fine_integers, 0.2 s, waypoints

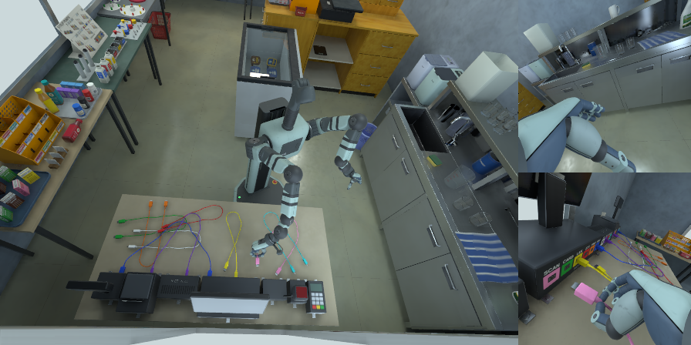R 549 -432 73, 38 -25 -89, -53 -85 1, 0, tips 15 30 90, 17 44 92, 5 37 54, -8 35 48. L 461 314 134, 42 0 -91, 0 -100 0, 81, tips 13 10 103, 18 -89 104, 3 -89 105, -11 -90 102. Base. Camera 755 -703 1336, -43 35 -83, 48 87 12
54901,-43244,7343,28157,-8108,6651,0,1474,2958,9028,1666,4361,9200,527,3683,5425,-820,3503,4822,46148,31407,13424,30635,4,6769,8060,1260,1029,10332,1775,-8900,10427,337,-8949,10526,-1056,-9013,10209,0,0,0

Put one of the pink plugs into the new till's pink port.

55707,-45184,5282,28140,-8270,6135,0,1564,3448,8848,1701,3867,8913,525,3686,5453,-818,3506,4814,46161,31426,13425,30629,13,6773,8060,1259,1029,10332,1776,-8900,10427,337,-8949,10526,-1057,-9013,10209,14,-3,5
